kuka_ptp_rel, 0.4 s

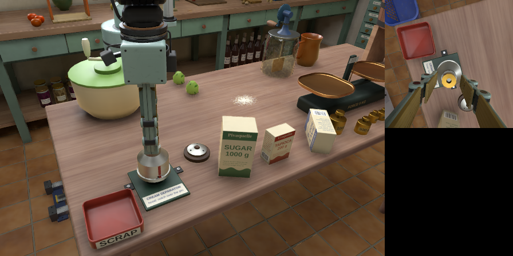R joints 16 47 83 0 50 -83, 891 -250 144, 0 0 -100, -92 39 0, 60. Torso joints 149. Camera 1420 -435 555, -72 40 -57, 48 88 2

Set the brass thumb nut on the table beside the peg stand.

PTP_REL {A1 -0.06, A2 0.28, A3 -0.56, A4 -0.21, A5 0.75, A6 29.45}
GRIP(20.1)
